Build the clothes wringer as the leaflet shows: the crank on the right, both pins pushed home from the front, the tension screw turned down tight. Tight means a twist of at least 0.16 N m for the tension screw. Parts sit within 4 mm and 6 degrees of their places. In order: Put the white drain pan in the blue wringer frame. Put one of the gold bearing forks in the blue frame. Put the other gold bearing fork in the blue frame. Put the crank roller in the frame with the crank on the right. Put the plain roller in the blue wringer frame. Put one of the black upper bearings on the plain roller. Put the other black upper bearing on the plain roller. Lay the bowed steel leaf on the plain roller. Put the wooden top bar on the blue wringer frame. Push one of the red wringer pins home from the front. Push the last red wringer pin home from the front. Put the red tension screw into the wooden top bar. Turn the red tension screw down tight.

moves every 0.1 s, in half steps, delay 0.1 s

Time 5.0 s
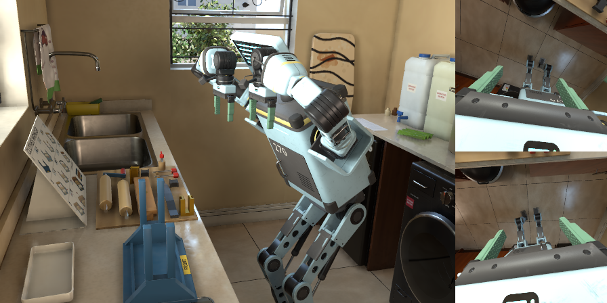C518 R496600670500600500458500591110e474562742 L527591616501600500458500591110e568564556

hold
R500494500e492508495 L500494500
R503482501e481520483 L503482501e486500499
R503466501499500503500e476518475 L503466501499500503500e479494501
R500454500e482508473 L500454500e483480503
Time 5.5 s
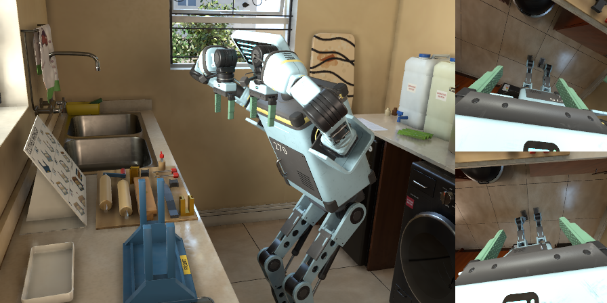C518 R496596670499600499458500591110e471565739 L528587616500600500458500591110e566564556

R501442502e489496474 L503442501e488468507
R503446501e497486479 L504446502498500501500e493464509
R503454501e502480487 L503454501e500464507
R501460502e505480492 L500460500e503466505
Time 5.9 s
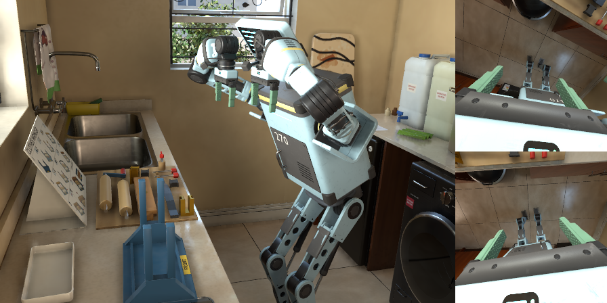C518 R497584671499600499458500591110e470562735 L528576616499600499458500591110e565556557

R500458500499500503500e508476493 L500458500e506464506
R500458500e511474496 L501458502e508462509
R500458500500500500500e516468500 L500458500e511464510
R499464498501500497500e520466507 L497464499e515466510
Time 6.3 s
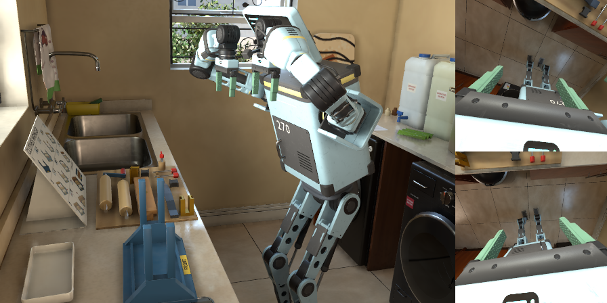C518 R497574671498600499458500591110e473556734 L528566616499600499458500591110e566548559

R496478498e523468515 L496478498501500497500e521468508
R493498497501500497500e515484510 L492494495502500496500e515484505
R493508497502500496500 L493506497
hold
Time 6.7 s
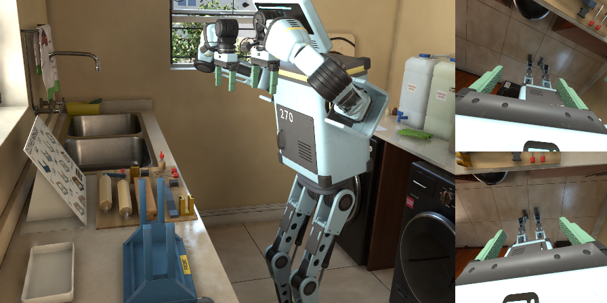C518 R496573670501600500458500591110e476552736 L527564616501600500458500591110e569544560

L500496500
R504492502
hold
B500501499
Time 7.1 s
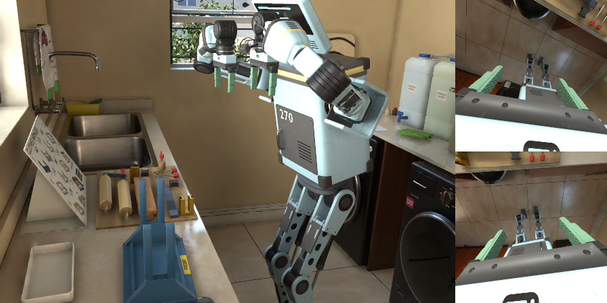C518 R496572670500600500458500591110e475552736 L527564616501600500458500591110e569544560

B502504495
B504508489
B505512484
B507516479
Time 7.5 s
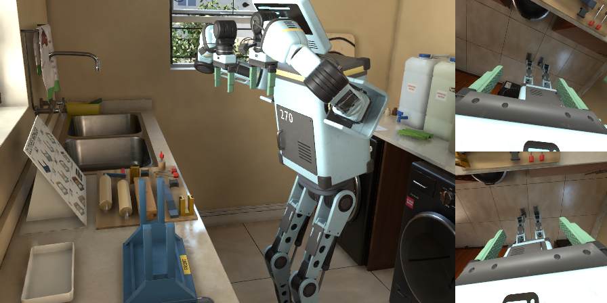C518 R495572670500600500460500592110e477552736 L525564614501600500461500592110e565544558

B509520475
B510523471
B512526466
B513529462
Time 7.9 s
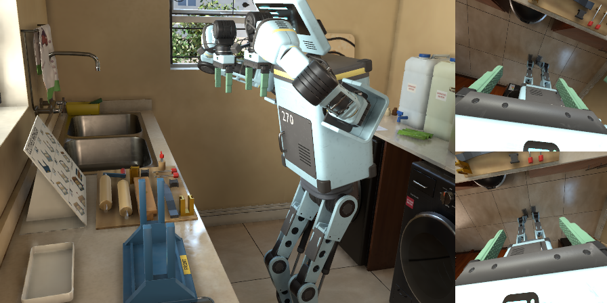C518 R494572667500600500469500595110e482552734 L519564609501600500469500595110e554544549

B515531459
B516533457
B516535454
B517536453
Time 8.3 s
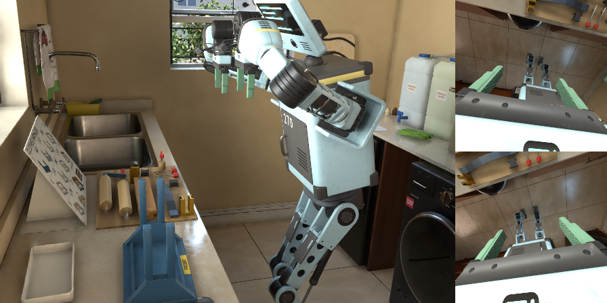C518 R492572663500600500481500598110e489552732 L509564602501600500481500598110e536544539

B518537451
B518538451
L497500499 B517538451
B517537451
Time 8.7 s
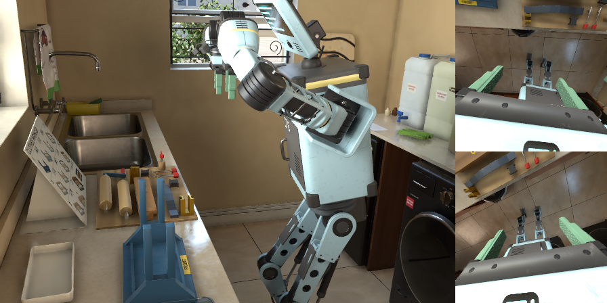C518 R489572659500600500496500600110e496552727 L497564597501600500496500600110e514544530

B517536452
B517535454
B516533456
B515531458
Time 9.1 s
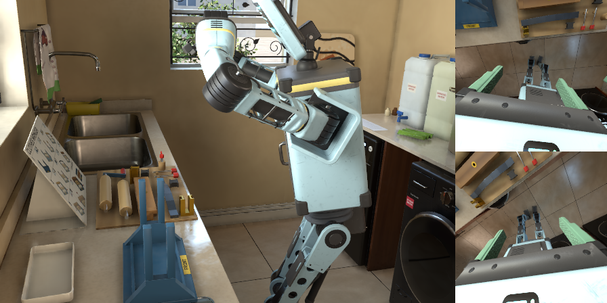C518 R486572656500600500510500599110e502552723 L485564593501600500510500599110e493544525

B514529461
B512527466
B510524470
B509520474
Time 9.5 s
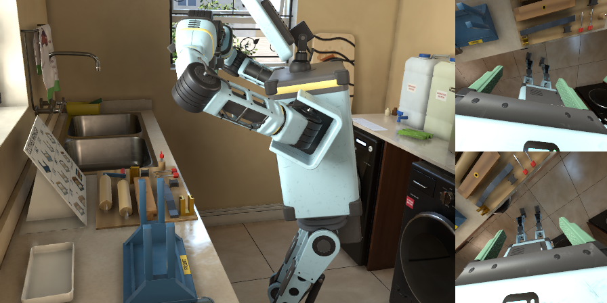C518 R483572654500600500521500598110e506552719 L475564591501600500521500598110e476544522

B508516478
B506513483
B504509488
B502505494
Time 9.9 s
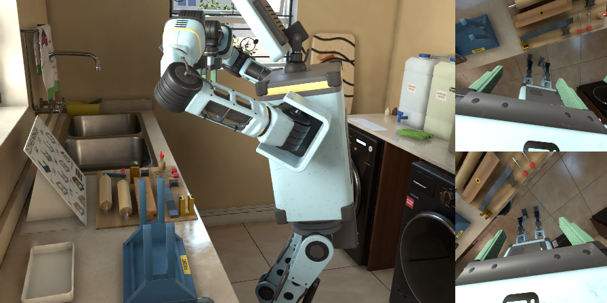C518 R481572653500600500526500597110e508552716 L470564591501600500526500597110e467544522

hold
hold
hold
hold
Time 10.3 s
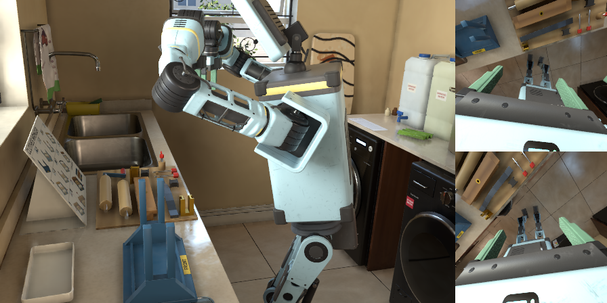C518 R482572653500600500526500597110e508552716 L470564591500600500526500596110e467544522

hold
hold
hold
hold
R510506524e525490527 L485512479500506500496e511500472
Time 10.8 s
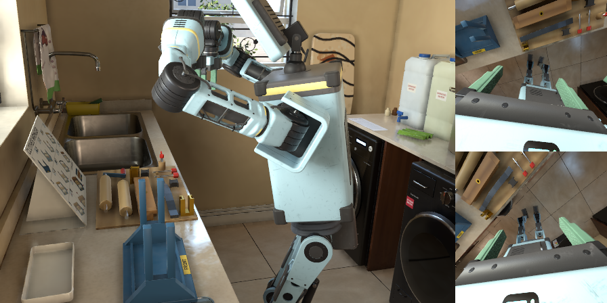C518 R482572653500600500526500597110e508552716 L470564591501600500526500596110e467544522

R519512552e552480553 L469524456500514500489e522500443
R528516574e577478571 L458532437500518500500e532504425
R533520587e591480574 L449538426500522500493e538510419
R538518591e603480572 L446538420500524500500e544506421
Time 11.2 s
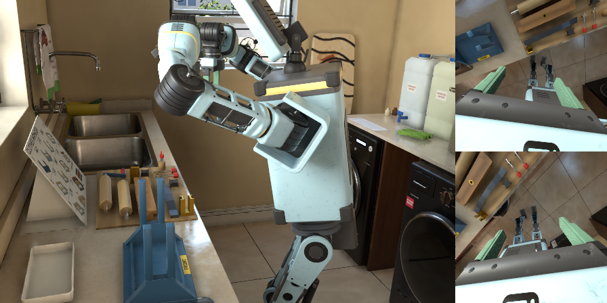C518 R486575665500600500526500597110e523548730 L463569581501600500536500593093e473545508

R542522591e602492563 L445542419500524500494e542512429
R549518587e596510557 L443538420501522502500e534524440
R554518584e591528551 L444538421501522502493e525538448
R560522578e588540546 L446544420500524500500e518542459
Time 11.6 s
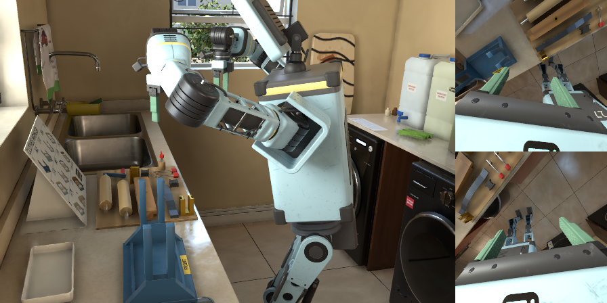C518 R496580685500600500526500597110e545550743 L451578563501600501552499585080e480551494

R565518575 L443540420500524500493e521536462
R571518572 L443540420498524501500
R575518567 L446542420498524501493
R573516564 L445540419498524501500
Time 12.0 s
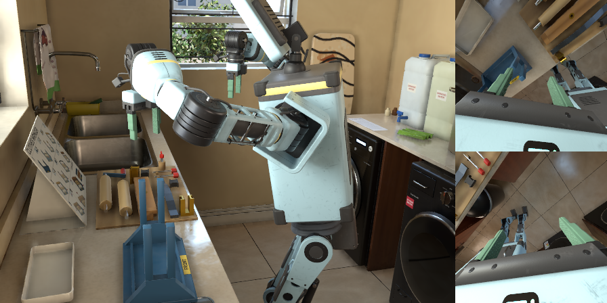C518 R510584701500600500526500597110e565560750 L439587545501600500567499574066e485558487

R568516560 L443542420500522500494
R554514547 L443542420501522502500
R537508531 L444540421499524503493
R519504517 L443540420499524503500e504508495
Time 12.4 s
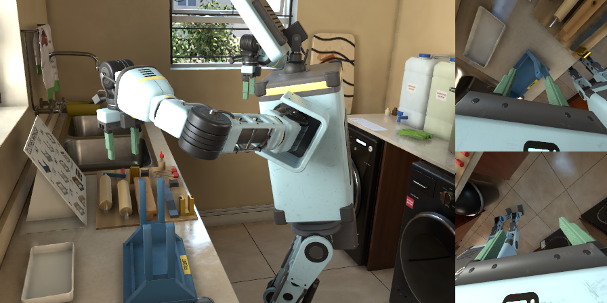C518 R524587712500600500526500597110e581568751 L427596528501600501579498562053e487564483

L441542421500524500493
L441540421498524501500
L444544421498524501496
L443546424499522503500
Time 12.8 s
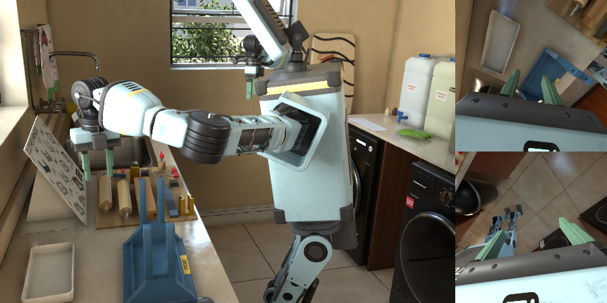C518 R525588714501600500526500597110e582568751 L415605510502600500588498547041e485566485

L446552428499520503496
L454566439499518503500
L463580452499516503497
L474594469498510501500e482526513
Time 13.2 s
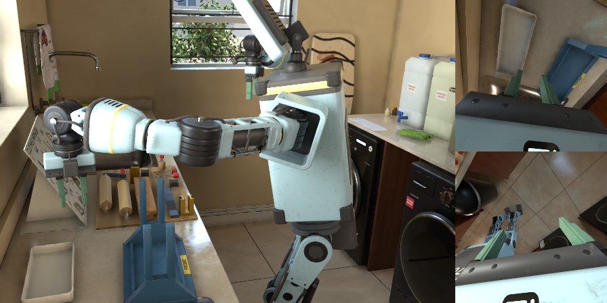C518 R525587714501600500526500597110e582568751 L405618495501600500594499533034e481570488

L485600486500504500500e487528510
L492600495501502502500e490534506
R500498500 L496592500e496532505
L499576503
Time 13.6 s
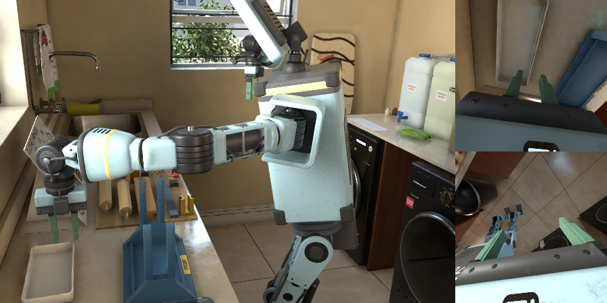C518 R525587714500600500526500597110e582568751 L402640491501600500596498529034e479577490

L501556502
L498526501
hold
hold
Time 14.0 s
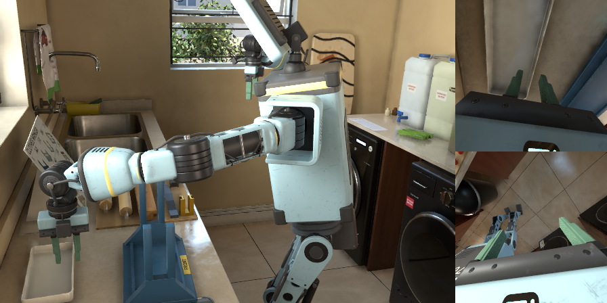C518 R525587714501600500526500597110e582568751 L402650492501600500596499529034e478580491

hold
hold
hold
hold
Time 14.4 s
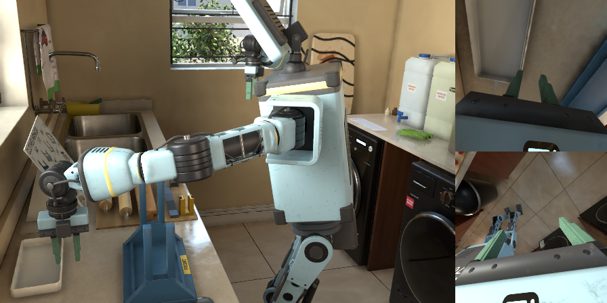C518 R525587714501600500526500597110e582568751 L402650492501600500596499529034e478580491

L486508520
L473516541497498499500
L464520554
L463520555497500499500
